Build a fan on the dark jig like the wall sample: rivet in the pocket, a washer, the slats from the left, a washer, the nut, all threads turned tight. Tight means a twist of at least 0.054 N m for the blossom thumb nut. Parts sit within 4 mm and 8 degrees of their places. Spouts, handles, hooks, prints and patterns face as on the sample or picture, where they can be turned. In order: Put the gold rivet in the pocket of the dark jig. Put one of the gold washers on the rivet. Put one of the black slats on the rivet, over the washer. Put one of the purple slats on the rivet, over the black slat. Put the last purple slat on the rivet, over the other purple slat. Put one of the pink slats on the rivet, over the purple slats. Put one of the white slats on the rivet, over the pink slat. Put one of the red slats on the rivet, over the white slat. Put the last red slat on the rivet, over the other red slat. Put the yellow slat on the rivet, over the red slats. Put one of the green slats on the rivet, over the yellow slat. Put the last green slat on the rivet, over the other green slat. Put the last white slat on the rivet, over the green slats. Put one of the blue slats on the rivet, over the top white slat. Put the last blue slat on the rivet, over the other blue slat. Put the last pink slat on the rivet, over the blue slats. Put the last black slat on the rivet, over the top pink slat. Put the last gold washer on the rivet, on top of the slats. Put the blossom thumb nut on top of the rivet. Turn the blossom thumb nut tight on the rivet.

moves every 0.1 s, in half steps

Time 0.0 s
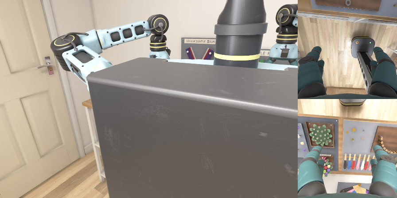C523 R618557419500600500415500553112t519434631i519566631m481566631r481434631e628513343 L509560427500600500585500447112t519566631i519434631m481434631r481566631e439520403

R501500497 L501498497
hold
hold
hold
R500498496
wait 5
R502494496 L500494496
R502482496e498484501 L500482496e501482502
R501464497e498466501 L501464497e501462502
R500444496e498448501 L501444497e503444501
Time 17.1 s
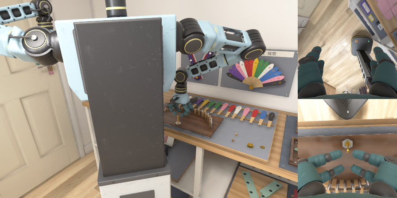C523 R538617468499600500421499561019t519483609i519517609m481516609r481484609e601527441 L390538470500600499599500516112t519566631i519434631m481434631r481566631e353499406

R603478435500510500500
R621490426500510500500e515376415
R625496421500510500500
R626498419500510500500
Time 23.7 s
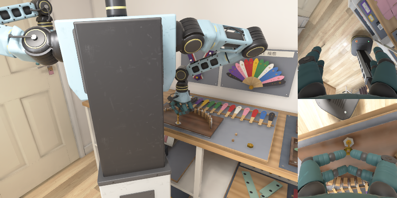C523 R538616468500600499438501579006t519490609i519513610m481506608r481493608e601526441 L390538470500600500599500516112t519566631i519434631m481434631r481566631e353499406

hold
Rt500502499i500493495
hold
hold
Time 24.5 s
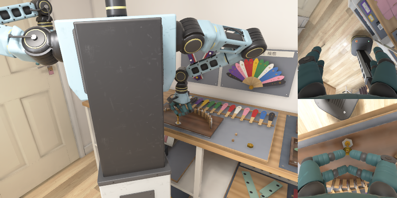C523 R538617468500600500438500579006t519489610i519512609m481506608r481493608e600527441 L390538470500600500599500516112t519566631i519434631m481434631r481566631e353499406

R501530497
R499540498i500495497
R499548498
R501548497i500496498
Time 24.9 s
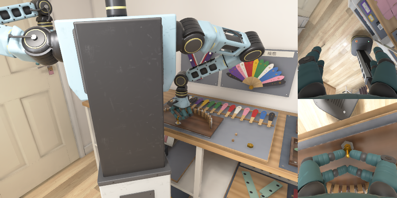C523 R538624468500600500438500579006t519489610i519512609m481506608r481493608e599530442 L390538470500600500599500516112t519566631i519434631m481434631r481566631e353499406

R501538497t500501500i500499500m500499500r500501500
R501524497t500499500i500501500m500501500r500499500
R502512499t500496500i500503500m500503500r500497500
Rt500494500i500506500m500506500r500494500
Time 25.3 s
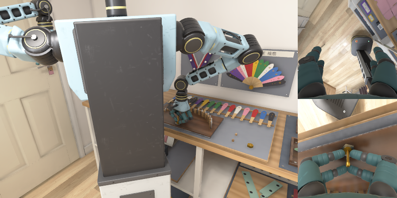C523 R538628468500600500438500579010t519487610i519513609m481508608r481492608e598533443 L390538470500600500599500516112t519566631i519434631m481434631r481566631e353499406

Rt500494499i500505500m500509500r500491500
Ri500503500m500508501r500492501
Rt500499499
hold
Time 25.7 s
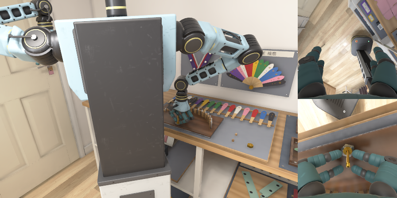C523 R538628468500600500438500579018t519483609i519517609m481516609r481484609e598533443 L390538470500600500599500516112t519566631i519434631m481434631r481566631e353499406

R499494498t500499500i500502500m500503501r500497501
R499470498
R502444503502498499500
R515428529502494499500m500501500
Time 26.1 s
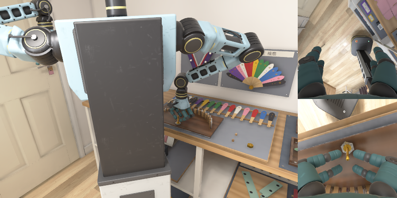C523 R538623468500600500438500578021t519482610i519519609m481518609r481482609e599531443 L390538470500600500599500516112t519566631i519434631m481434631r481566631e353499406

R527430561500490500500
R540446595500488500500
R548466618500484500500
R553482629500482500500
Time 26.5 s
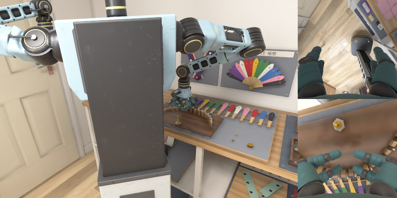C523 R543615480500600500434500575021t519482610i519519609m481519609r481481609e600526442 L390538470500600500599500516112t519566631i519434631m481434631r481566631e353499406

R554492635500482500500
R557496636500482500500e479520543
R555498637503482501500
R557500636503482501500
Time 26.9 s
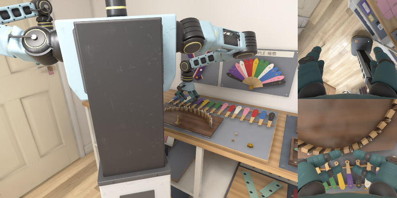C523 R552615504499600499426500567021t519482610i519519609m481519609r481481609e597529448 L390538470500600500599500516112t519566631i519434631m481434631r481566631e353499406

R554504635502482499500
R553524629502484499500
R548548618502488499500
R538564592503492498500
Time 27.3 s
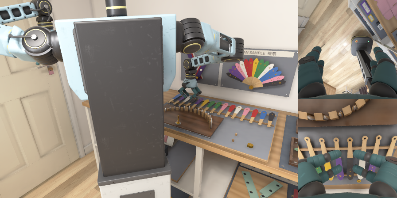C523 R560619524499600499420500560021t519482610i519519609m481519609r481481609e590535458 L390538470500600500599500516112t519566631i519434631m481434631r481566631e353499405

R527566565
R516550535
hold
hold
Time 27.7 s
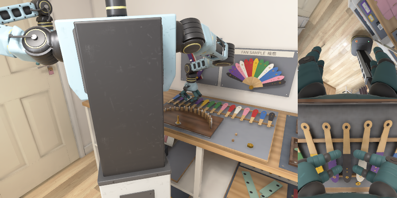C523 R563626531499600500420500559021t519482610i519519609m481519609r481481609e583541463 L390538470500600500599500516112t519566631i519434631m481434631r481566631e353499405

hold
hold
hold
R499510498
R501520497
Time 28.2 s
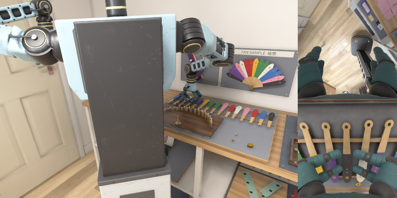C523 R563627531500600500420500559021t519482610i519519609m481519609r481481609e583541463 L390538470500600500599500516112t519566631i519434631m481434631r481566631e353499405

R501528497
R501528497t500505500i500495500m500495500r500505500
hold
Rt500505500i500495500m500495500r500505500
